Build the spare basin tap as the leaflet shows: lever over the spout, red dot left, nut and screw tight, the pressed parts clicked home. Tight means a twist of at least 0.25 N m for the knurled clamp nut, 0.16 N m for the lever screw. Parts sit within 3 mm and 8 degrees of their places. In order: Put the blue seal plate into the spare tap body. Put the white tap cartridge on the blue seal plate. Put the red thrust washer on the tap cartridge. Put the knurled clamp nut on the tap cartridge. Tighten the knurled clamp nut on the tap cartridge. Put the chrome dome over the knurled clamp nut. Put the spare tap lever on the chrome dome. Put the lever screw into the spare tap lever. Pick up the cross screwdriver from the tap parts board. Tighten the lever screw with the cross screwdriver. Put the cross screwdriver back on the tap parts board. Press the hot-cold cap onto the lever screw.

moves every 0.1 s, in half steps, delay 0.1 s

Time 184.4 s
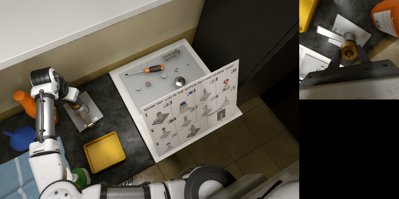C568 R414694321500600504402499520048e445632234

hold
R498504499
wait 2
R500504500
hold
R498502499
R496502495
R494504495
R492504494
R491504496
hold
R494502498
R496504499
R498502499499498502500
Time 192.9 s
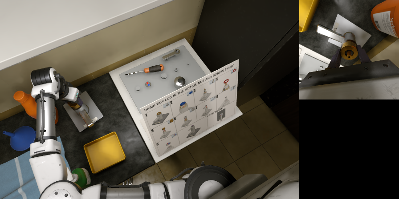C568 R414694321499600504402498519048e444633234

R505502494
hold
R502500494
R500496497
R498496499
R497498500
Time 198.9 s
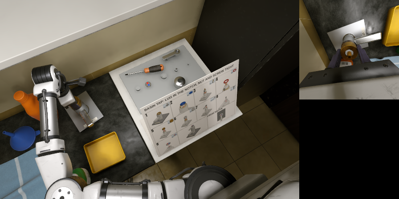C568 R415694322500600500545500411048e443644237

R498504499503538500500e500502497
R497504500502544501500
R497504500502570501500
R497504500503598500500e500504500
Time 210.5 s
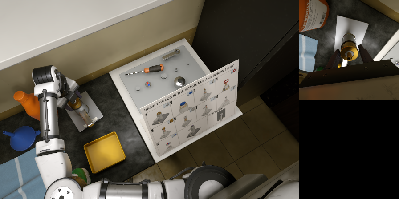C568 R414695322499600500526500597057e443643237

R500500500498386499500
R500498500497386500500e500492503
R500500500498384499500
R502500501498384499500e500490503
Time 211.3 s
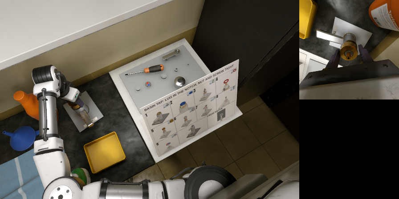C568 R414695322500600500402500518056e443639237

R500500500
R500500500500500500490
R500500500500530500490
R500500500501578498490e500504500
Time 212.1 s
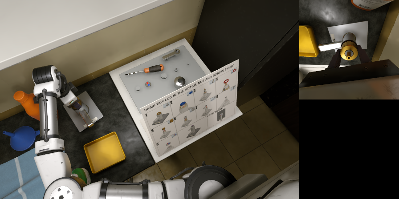C568 R415695322500600500450500587048e443641237

R497500500503616502500e499504502
R497500500503616502500
R497500500504596501500
R497500500503564500500e501500496
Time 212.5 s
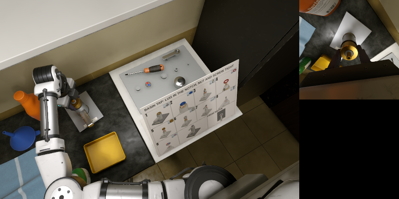C568 R415695322500600499529501596048e443643237

R497500500503544500500
R497500500503538500500
R497500500503538500500
R499500502504538501500
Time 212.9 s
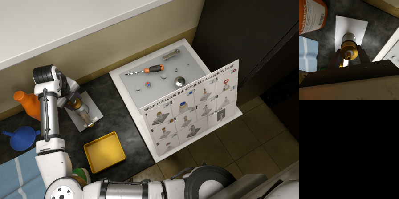C568 R415695322499600499557502582048e443643237

R499500502506558499500e499506494
R499500502504590498500
R499500502504610498500e499506502
R499500502504614498500
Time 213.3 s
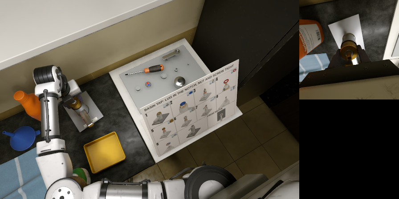C568 R415695322499600499594502535048e443644237

R499500502504614498500e500508497
R499500502504616498500e499506502
R499500502504616498500
R499500502504616498500e500504500
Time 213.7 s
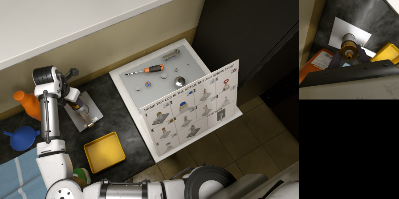C568 R414695322499600500587501452048e443646236

R499500502503616500500
R499500502503616500500e500500503
R500502500504616501500
R500502500504616501500e500506497
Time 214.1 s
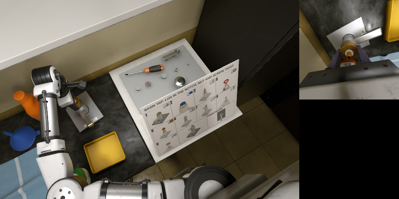C568 R414695322501600500520500402048e443646237

R500500500504616501500
R500500500504616501500e501500496
R500500500506616499500
R500500500506614499500e500504493
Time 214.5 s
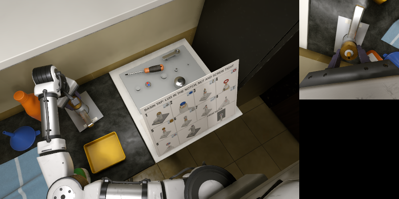C568 R414695322500600499438499421048e443647237

R500500500504586498500
R500500500504540498500
hold
hold
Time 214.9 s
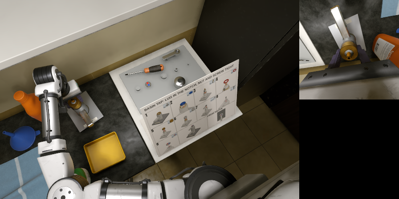C568 R414695322499600500413499451048e443647237

R500500497500500497510
hold
hold
hold
hold
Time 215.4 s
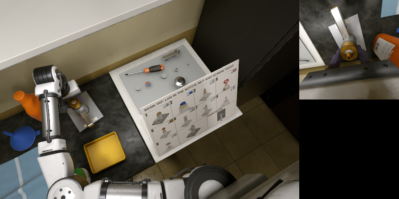C568 R414695322499600499413499451052e443647237

hold
R502502501501488498500
R502500501500446500500
R500500500498404499500e500494500
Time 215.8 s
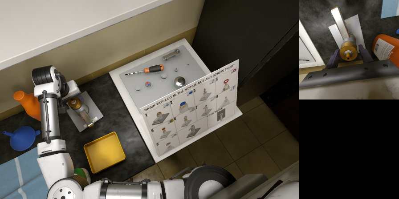C568 R414696322500600500417500444058e443647237

R500500500498386499500
R500500500498382499500
R500500500497382500500e500494500
R500500500496382499500
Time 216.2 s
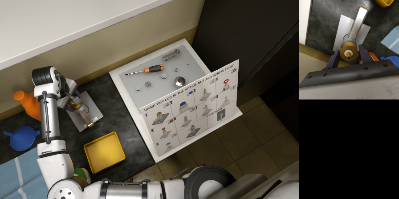C568 R414695322500600501487501401058e443647236

R500498500498382499500e500492500
R499500502498384499500
R500500500497384500500
R502500501497382500500e500494500
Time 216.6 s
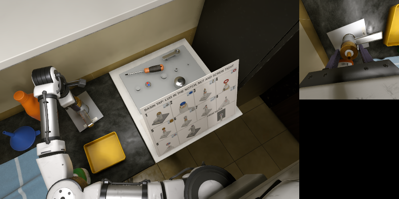C568 R414695322500600500568500427058e443646236

R500500500498382499500
R498500499498382499500e500492500
R498502499497382498500
R500498500496382499500e500494503
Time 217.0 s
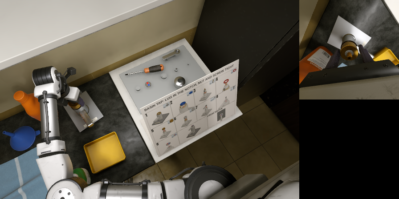C568 R414696322500600501600500506058e443645236

R502500501497384500500e501492498
R500500500497384500500
R500500500498382499500e501492498
R500500500498382499500
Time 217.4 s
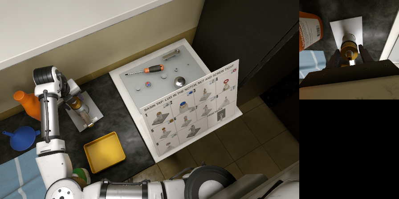C568 R414695322499600500560501580058e443643236

R500500500498382499500e501490498
R500500500498382499500
R500500500498382499500
R502500501498394499460e499496504
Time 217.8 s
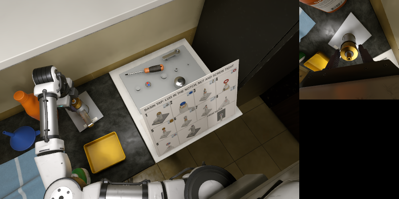C568 R414695322500600500476500597058e443642236

R500500500498436499460
R500500500500478500460
R500500500500498500500
R499500502500502500460
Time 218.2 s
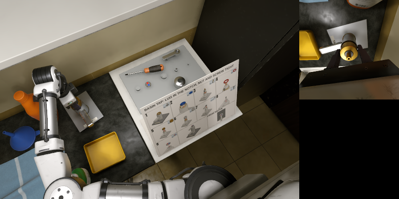C568 R414696322500600500440500580047e443642236

R499500502500500500490
R499500502500512500490
R499500502500554500490e500500503
R499500502502596501500
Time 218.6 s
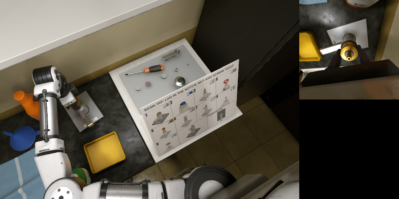C568 R414696322500600500454500589047e443642237

R499500502503616500500e500504500
R499500502504618501500
R499500502504618501500e500506497
R500500500504618501500
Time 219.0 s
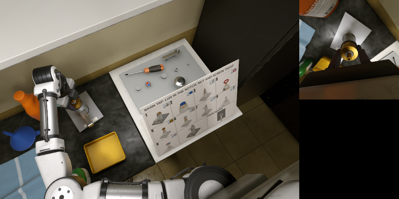C568 R414696322500600499538501592047e443643237

R500500500504618501500e500504493
R500500500506618499500
R500500500506618499500e499508494
R500500500506618499500
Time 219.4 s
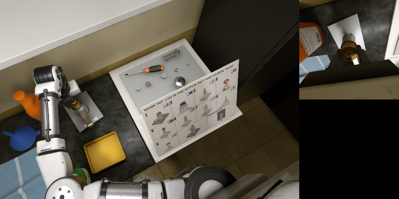C568 R414696322499600499596502529047e443644237

R500500500505618496500e500510493
R500500500504612498500
R498500499502596497500e500502500
R498500499502582497500
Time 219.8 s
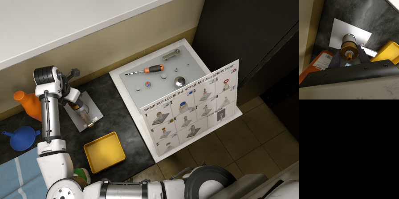C568 R415696322499600500587501451047e443645236

R498500499502574497500
R498500499501574498500e500502500
R498500499501574498500
R498500499501572498500
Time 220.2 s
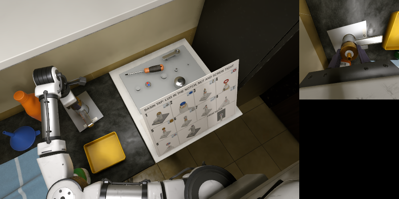C568 R415696322500600500547500412047e443646236

R498500499501572498500e501498498
R500500500500498500500
hold
hold
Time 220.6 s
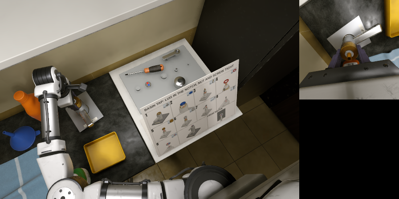C568 R415696322500600500535500406047e443646236

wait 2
R498498499500502500500
R497496498499506502500
hold
R497496498
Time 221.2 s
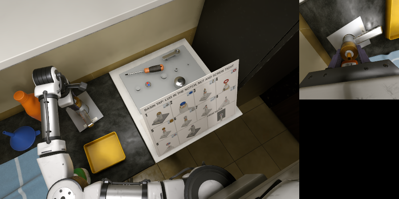C568 R415696322500600500534500406047e443646236

hold
hold
R500500500500500500500
hold
hold
hold
R500500500
hold
hold
hold
R500500500500500500513
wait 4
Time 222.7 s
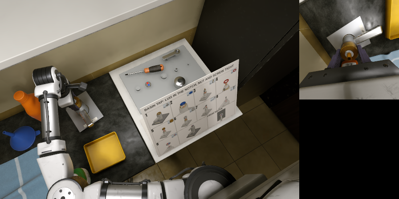C568 R415696322500600500534500406060e443646237

hold
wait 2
R498472499500504500500
R500442497500504500512
R513420502
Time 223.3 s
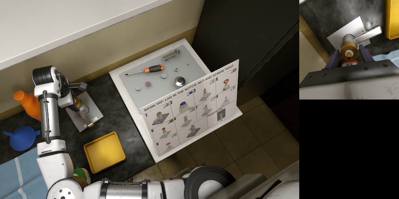C568 R414692322500600500533500405060e443644237

R534416511e506454509
R571444522e504464511
R603482529497500500500e503484510
R617506534e501496516
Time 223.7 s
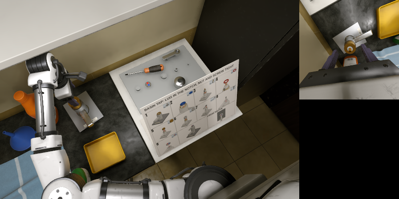C568 R426678325500600500533500405072e444637239

R618512535e501502523
R618518535e501506533
R618524535e501508538
R617526537e504504548
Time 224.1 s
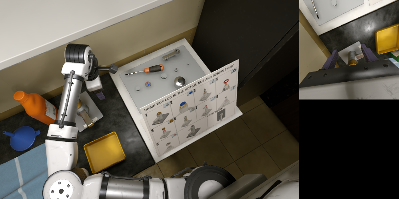C568 R451681333500600500533500406072e444637245

R617526534e507504555
R617524534500500500500e509506562
R617524534e513508570
R618524535e518502573
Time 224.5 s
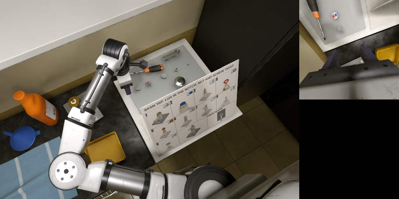C568 R477687340499600500533500406072e446638259

R618526535e525502581
R617526534e531504585
R617526534e537506587
R617524534e541508585
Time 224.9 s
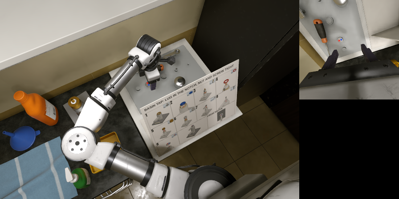C568 R502693348500600500533500406072e452639277

R615526536500500500500e551510590
R608534533e552516584
R594540527e551520573
R560544517e534520545
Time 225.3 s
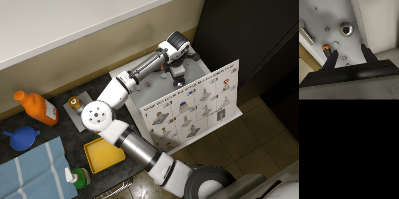C568 R526699356499600500533500405072e463642295

R527544507e512518517
R504528501
R500508500
hold
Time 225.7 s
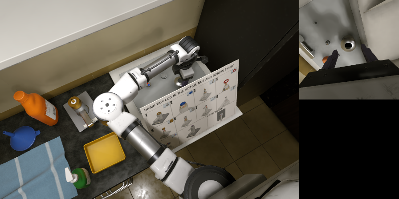C568 R531706357500600500533500405072e465644297

hold
R502526501498500499500
R505550504
R505558504
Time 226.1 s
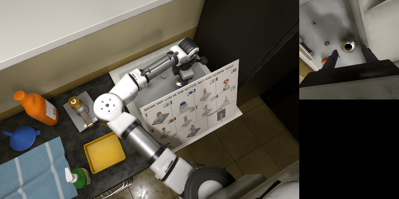C568 R532712357500600499533499405072e465648298

R500552503
R500530500
R500510500
hold
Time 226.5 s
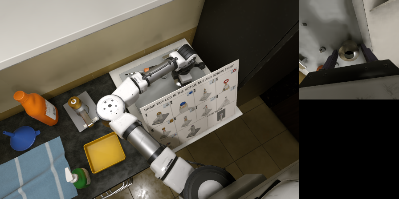C568 R532719358500600499532499405072e466652298

hold
R500500500500500500460
R500500500500500500460
R500500500500500500460
hold
R500500500500500500460
R500500500500500500490
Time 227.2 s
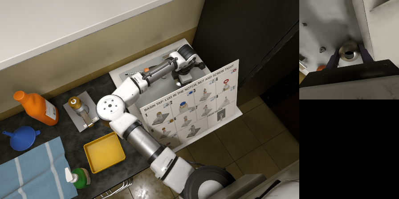C568 R532719358500600499532499405055e466652298

R500500500500500500490
R500500500500500500490
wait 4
R498474499
R496444499e495466494
R480418493e488450483
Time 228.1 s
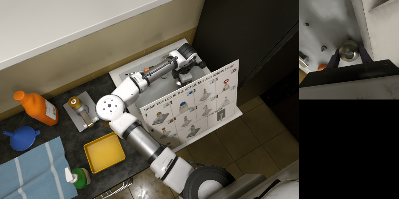C568 R532713358500600499533499405054e465649298

R461410489e477450468
R427426478e458464442
R400452471500500500500e449482425
R385468467e447486414
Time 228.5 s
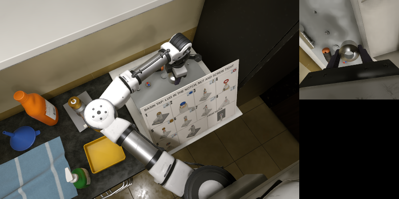C568 R517698353500600500533500406054e457641286

R383472466500500500500e451492409
R383472466e460492413
R383474466e466494415
R383472466500500500500e474492421
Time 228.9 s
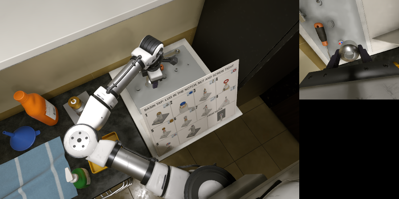C568 R492692346500600500533500406054e448639267

R383474463e478494422
R385474464e484496428
R383472466e489492434
R383474466e493492442
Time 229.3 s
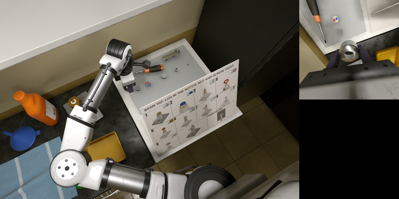C568 R467686338501600500533500405054e444638251

R385474464e495494449
R385474464e497496458
R383476466e499494462
R383484466502500501500e499498472
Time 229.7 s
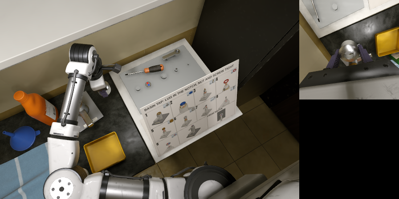C568 R442680330501600500533499405054e444637241

R383490466e499500477
R388500467500500500500e500502487
R400512471e500508490
R437528481e498514496
